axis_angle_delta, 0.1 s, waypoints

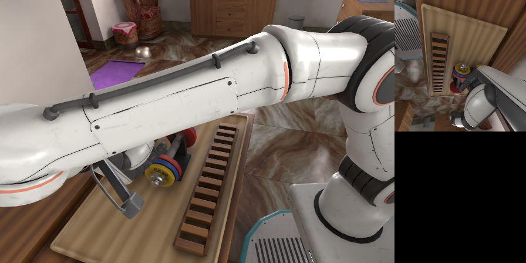R 541 -37 269, -58 -80 -17, 44 -13 -89, 42, tips 21 23 176, 22 111 178, 9 61 105, -14 57 94, -30 56 84. Base. Camera 463 332 596, 2 -76 -65, -100 1 -4

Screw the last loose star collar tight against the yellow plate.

position: -0.1 -0.1 -0.7; rotation: -0.62 0.70 -0.36 0.6; gripper: 4.2; thumb: 0.0 0.0 0.0; index: 0.0 0.0 0.0; middle: 0.0 0.0 -0.1; ring: 0.0 0.0 0.0; little: 0.0 -0.1 -0.1
base: 0.0 0.0 0.0
